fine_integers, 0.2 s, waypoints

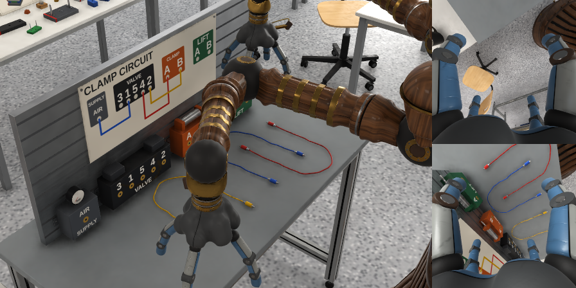R 640 -234 307, 0 0 -100, 0 100 0, 195, tips 0 -110 179, 109 0 179, 0 109 179, -109 0 179. L 453 586 319, 0 0 -100, 0 -100 0, 195, tips 0 110 179, 110 0 179, 0 -110 179, -110 0 179. Base. Camera 111 1355 1286, 31 -73 -61, -92 -39 0
63980,-23436,30719,14,-31393,1,19540,0,-10957,17894,10936,2,17900,2,10936,17900,-10937,3,17900,45325,58574,31861,-31406,-7,6,19540,0,10979,17881,10984,0,17878,0,-10986,17877,-10987,0,17877,0,0,0

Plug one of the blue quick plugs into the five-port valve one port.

64028,-23489,30681,4,-31400,4,19540,0,-10955,17894,10935,2,17900,2,10935,17900,-10935,2,17900,45392,58516,31867,-31412,4,17,19540,0,10979,17881,10986,0,17877,0,-10987,17877,-10986,0,17877,-314,10744,-1642
